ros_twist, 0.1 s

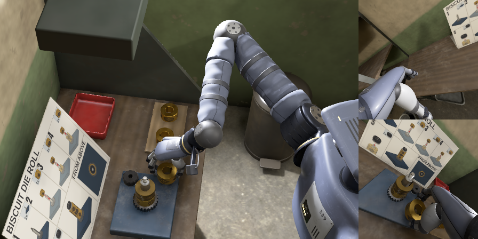R 427 -287 102, 0 0 -100, 89 -46 0, 48, tips 15 14 124, 24 77 125, 7 77 125, -10 43 56, -22 42 51. L 489 250 271, 0 0 -100, -100 0 0, 96, tips 15 12 123, 21 -106 124, 4 -106 125, -13 -107 122, -28 -104 102. Base. Camera 654 611 1520, -17 -59 -79, -97 24 3

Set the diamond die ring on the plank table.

right_twist: {linear: {x: -0.006, y: 0.000, z: -0.136}, angular: {x: 0.00, y: 0.00, z: 0.00}}
right_gripper: {position: 0.034}
right_thumb: {thumb_x: 0.000, thumb_y: 0.000, thumb_z: 0.000}
right_index: {index_x: 0.000, index_y: 0.000, index_z: 0.000}
right_middle: {middle_x: 0.000, middle_y: 0.000, middle_z: 0.000}
right_ring: {ring_x: 0.000, ring_y: 0.000, ring_z: 0.000}
right_little: {little_x: 0.000, little_y: 0.000, little_z: 0.000}
left_twist: {linear: {x: 0.000, y: 0.000, z: 0.000}, angular: {x: 0.00, y: 0.00, z: 0.00}}
left_gripper: {position: 0.096}
left_thumb: {thumb_x: 0.000, thumb_y: 0.000, thumb_z: 0.000}
left_index: {index_x: 0.000, index_y: 0.000, index_z: 0.000}
left_middle: {middle_x: 0.000, middle_y: 0.000, middle_z: 0.000}
left_ring: {ring_x: 0.000, ring_y: 0.000, ring_z: 0.000}
left_little: {little_x: 0.000, little_y: 0.000, little_z: 0.000}
cmd_vel: {linear: {x: 0.000, y: 0.000}, angular: {z: 0.00}}
